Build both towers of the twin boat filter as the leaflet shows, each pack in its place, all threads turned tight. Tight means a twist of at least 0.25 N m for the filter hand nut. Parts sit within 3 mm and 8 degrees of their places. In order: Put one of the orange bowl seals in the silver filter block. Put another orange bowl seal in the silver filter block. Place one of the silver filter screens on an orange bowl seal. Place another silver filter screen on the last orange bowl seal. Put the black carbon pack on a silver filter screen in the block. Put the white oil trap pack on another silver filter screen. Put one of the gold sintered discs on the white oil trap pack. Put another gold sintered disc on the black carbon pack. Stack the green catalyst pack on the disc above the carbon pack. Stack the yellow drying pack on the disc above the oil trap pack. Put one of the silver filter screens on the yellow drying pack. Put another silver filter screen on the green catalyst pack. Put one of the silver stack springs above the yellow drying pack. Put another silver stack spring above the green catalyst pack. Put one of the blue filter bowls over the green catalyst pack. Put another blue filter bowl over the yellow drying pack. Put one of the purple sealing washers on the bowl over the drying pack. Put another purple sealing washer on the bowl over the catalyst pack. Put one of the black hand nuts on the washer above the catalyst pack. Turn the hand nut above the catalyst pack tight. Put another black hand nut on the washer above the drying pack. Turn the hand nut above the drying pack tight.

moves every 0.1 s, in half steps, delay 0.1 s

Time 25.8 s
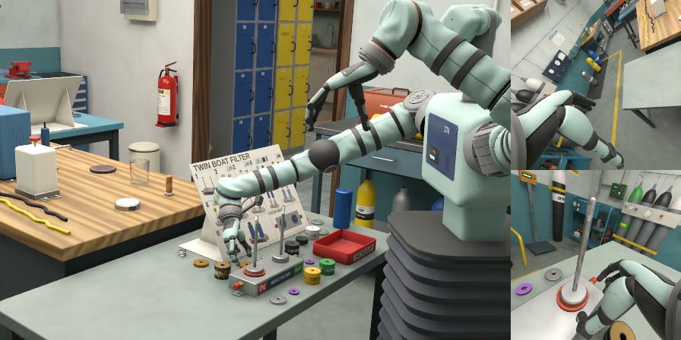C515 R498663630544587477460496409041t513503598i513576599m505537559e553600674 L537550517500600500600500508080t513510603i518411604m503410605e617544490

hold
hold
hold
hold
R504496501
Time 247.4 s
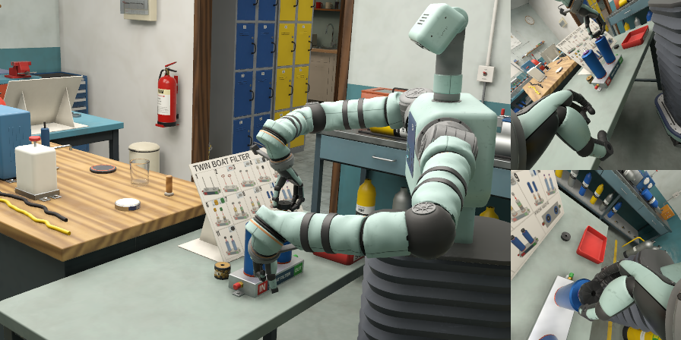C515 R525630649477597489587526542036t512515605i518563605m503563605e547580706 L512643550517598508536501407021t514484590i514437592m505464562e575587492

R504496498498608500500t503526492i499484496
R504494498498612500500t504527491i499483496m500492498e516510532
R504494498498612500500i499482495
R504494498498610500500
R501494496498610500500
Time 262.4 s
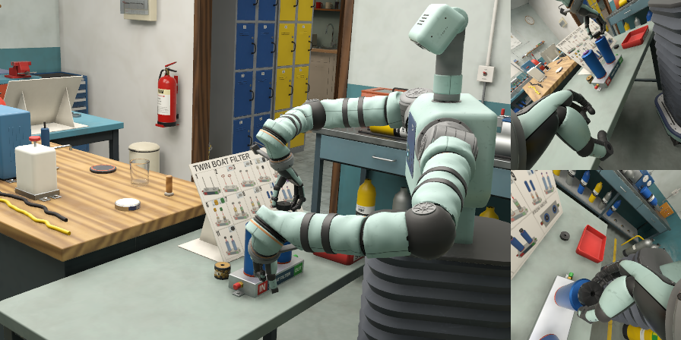C515 R525630649477597488586526543044t513511604i518567605m503567605e547578706 L512643550517598508536501407021t514484590i514437592m505464562e575587492

hold
R502498502500504500500t500505500i500494500m500495500
R502498502500506500500t500511500i500489500m500489500
R502498502500510500500t500504500i500498500m500499500
R502496502500520500500t501512498i500493499m500499499
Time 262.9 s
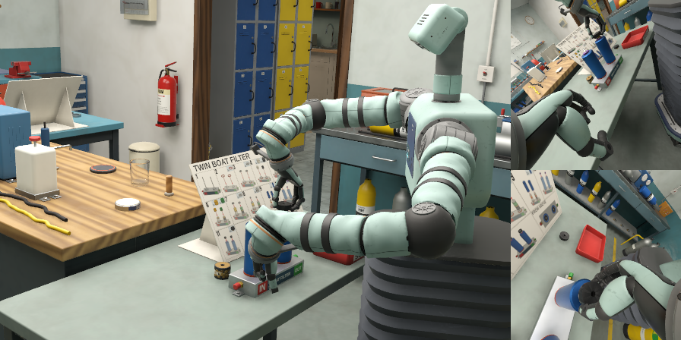C515 R525631649477597489588526541035t512515605i518563606m503562605e547578706 L512643550517598508536501407021t514484590i514437592m505464562e575588492

R502496500500554500500t503523494i499486497m500496498e505508509
R504498498500590502500t504529491i499481495m500492498
R504496498500606502500m500492498
R504496500498608500500t504530489i499478493m500489497
R504494500498608500500
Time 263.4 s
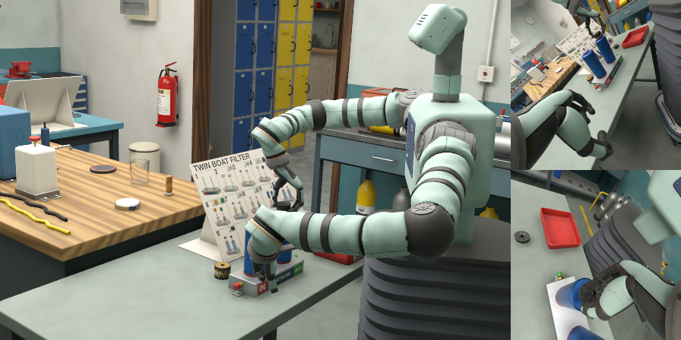C515 R524631649475596508593526475032t512518604i518563605m503562605e549579710 L512643550517598508536501407021t514484590i514437592m505464562e575587492

R502494498498610500500
R500494498498610500500i500479494
R500494500498610500500
R500494500498608500500
R500494500498608502500e520488530
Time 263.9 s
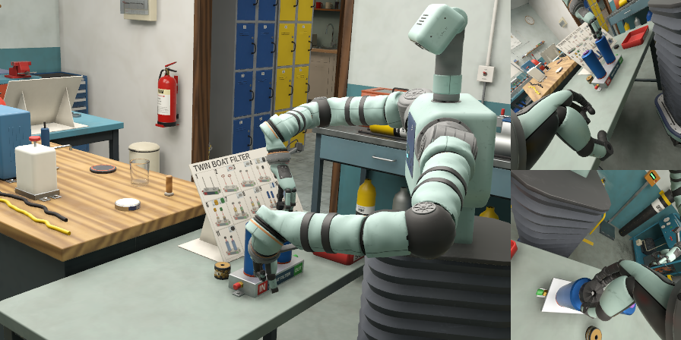C515 R524631649494596526525527407031t511518604i518562605m503561605e555578720 L512643550517598508536501407021t514484590i514437592m505464562e575587492

R500494502498608502500
R500494502498608500500
R500494502498610500500
R500494502498610502500
R500494504500608502500
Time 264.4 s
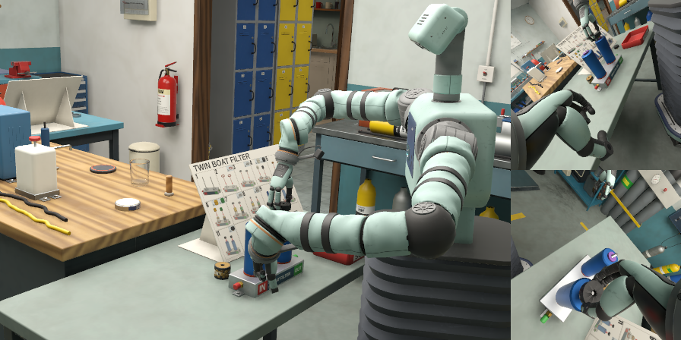C515 R524631649519596519432527431031t511518604i519562605m503562605e558572726 L512643550517598508535501407021t514484590i514437592m505464562e575587492

R500494504500608500500
R500494504500610500500e476476469
R500494504500602502500t506530490
R500494504500564504500
hold
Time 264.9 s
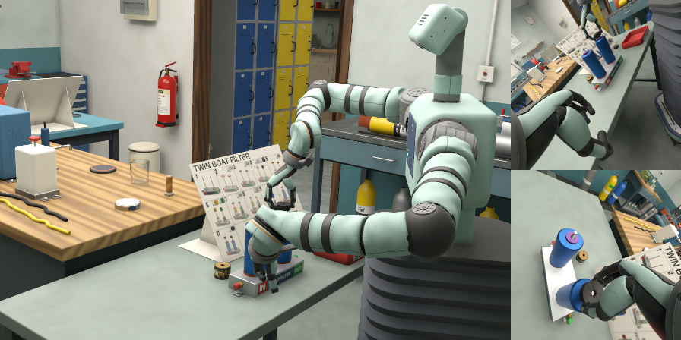C515 R525631649526597496405526516031t511518604i519562605m503561605e553565719 L512643550517598508536501407021t514484590i514437592m505464562e575588492

hold
R500494502500500500500
Rt505523493i498484496m501493498
R500494502500498502500t501508498i499494499m500497499
R500494502502494502500t500499500i500501500m500501500
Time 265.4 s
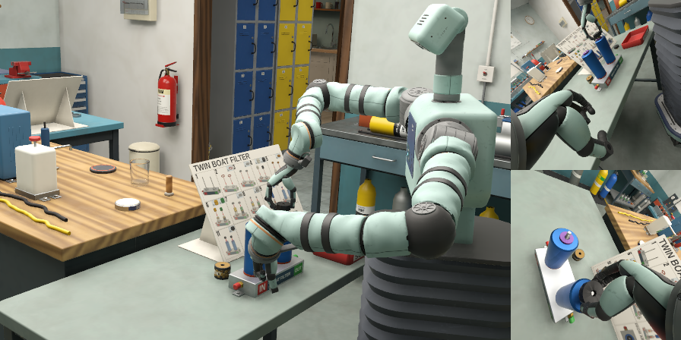C515 R525631649525597494406526520032t512517604i518562605m503561605e552564718 L512643550517598508535501407021t514484590i514437592m505464562e575588492

R502494502502490502500i501501500m500501500
R502494500500480502500t500499500i501502500m500502500
R504496500499444506500t500499500i500502500m500502500
R506496499497408510500t500495500i500505500m500506500
R506496501496390513500t500495500m500506500
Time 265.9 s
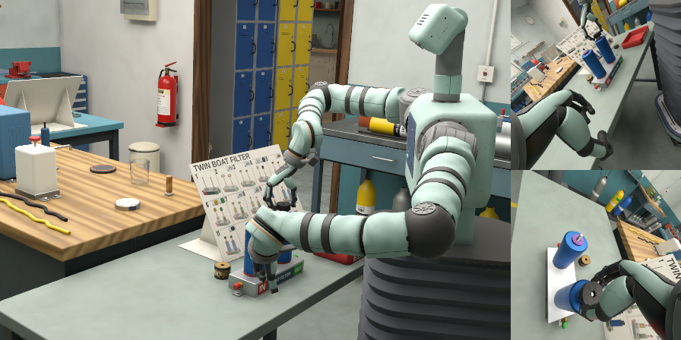C515 R524631649522597502403523489039t512514604i519566605m503565605e554566721 L512643550517598508536501407021t514484590i514437592m505464562e575588492

R504498501494386513500t500497500i499502500m501504500
R504500501491388511500t501500500i499499500m501499500
R504498501489388507500
R502498502487388506500
R502498502484388504500t500501500i500499500
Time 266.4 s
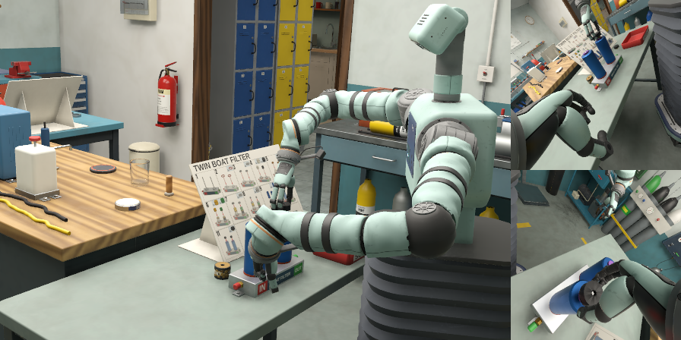C515 R525631649504599511462511408045t513511604i518568605m504568605e562573731 L512643550517598508536501407021t514484590i514437592m505464562e575588492

R502498502486388500500
R502498502485394496500
R502496500490432497500
hold
hold
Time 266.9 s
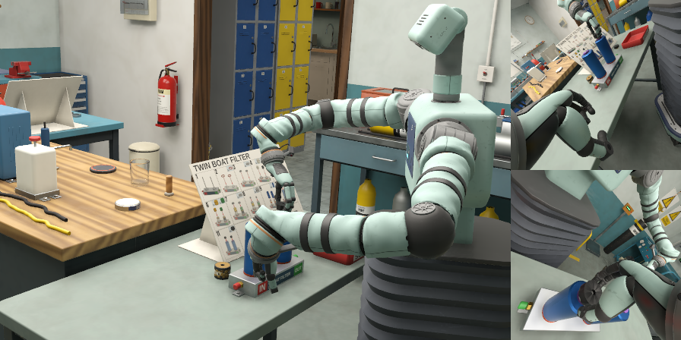C515 R524631649499600500542500409044t513511604i518567605m504567605e559580725 L512643550517598508535501407021t514484590i514437592m505464562e575588492

hold
hold
R502498502500502500500t500503500i500497500m500498500
R502498502500506500500t500508500i500491500m500492500
R502498502500510500500t500506500i500494500m500494500
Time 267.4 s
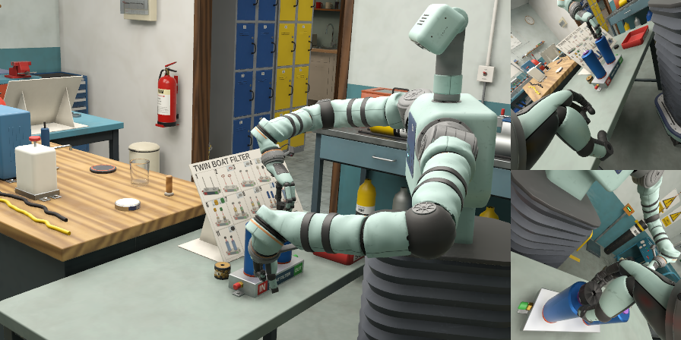C515 R524631649500600500540500409041t513513604i518566606m504566605e558580725 L512643550517598508535501407021t514484590i514437592m505464562e575588492

R502498502500518500500t500508499i500495499m500498500
R502498504500544500500t501518496i499489497m500497499
R502498504500570500500t503529491i499482495m500493498
R502496504498580500500t505528491i499481495m500492497
R502496502498578500500t506530490i499478494m500489497
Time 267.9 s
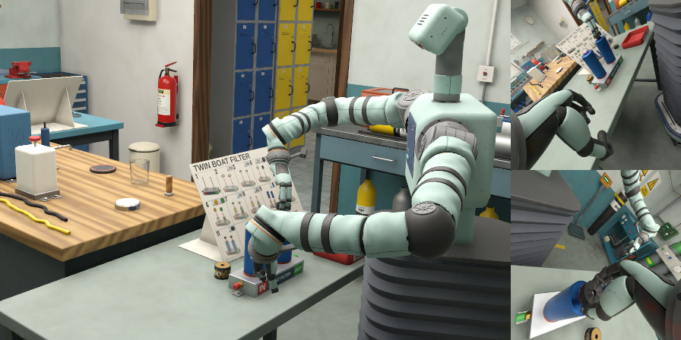C515 R524631649500600501501501400032t511518604i518563605m504562605e563579730 L512643550517598508536501407021t514484590i514437592m505464562e575588492

R502496500498548500500
hold
hold
hold
R502496502500528502500e507500505
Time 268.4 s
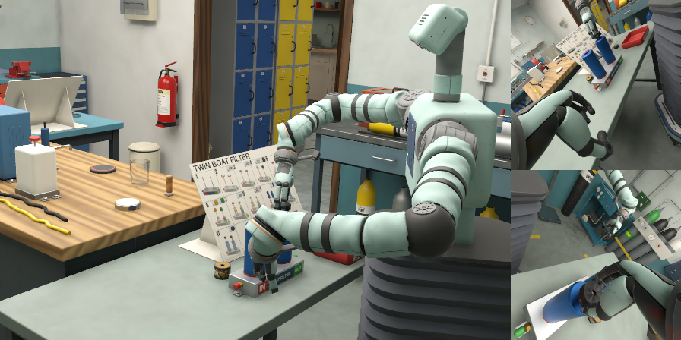C515 R524631649500600500473500404031t511518604i518562605m503561605e566576734 L512643550517598508536501407021t514484590i514437592m505464562e575588492

R504496501500554502500
R504496501500562500500
R502498502500564500500
R502498502500564500500t508530489
R504496501500562500500
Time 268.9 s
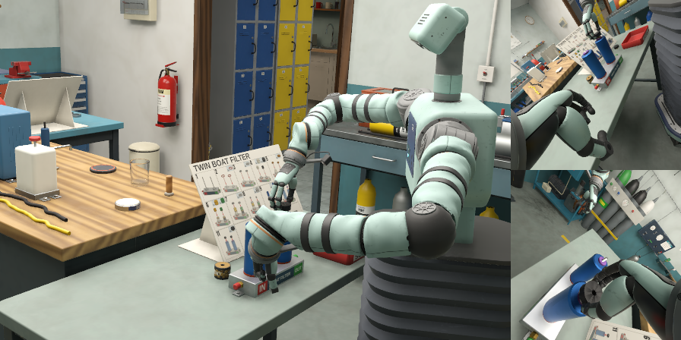C515 R524631649500600501430501429031t510518604i518562605m503561605e567576735 L512643550517598508536501407021t514484590i514437592m505464562e575588492

R504496501500564500500
R502498502500564502500
R502496502500564502500
R504496501500564500500
R502498502500564500500
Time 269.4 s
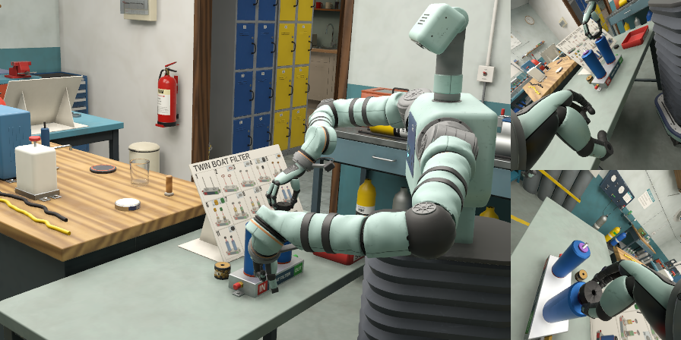C515 R525631649500600500402500480031t510518604i519562605m504562605e562580729 L512643550517598508536501407021t514484590i514437592m505464562e575588492

R502496502500560500500t511530489
R502496502500538500500
hold
Rt514530490
Rt515529490i497480494
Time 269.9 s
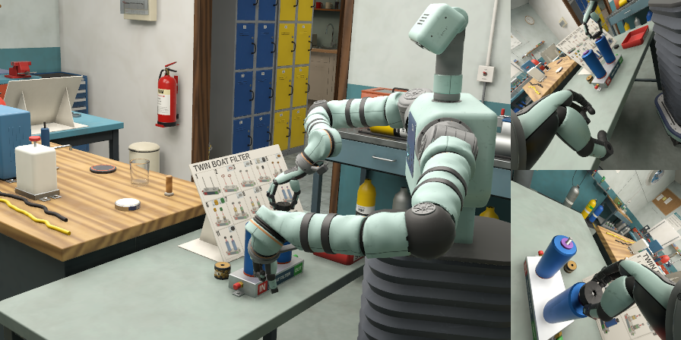C515 R525631649500600500401500513031t507518604i519561605m504562605e556580721 L512643550517598508536501407021t514484590i514437592m505464562e575587492

Rt512522494i498485496m500492498
Rt504508499i499495499m500497499
R504494503t499500500i501500500m500501500
R504492503t500499500i500501500m500501500
R504488503t500499500i500501500m500502500
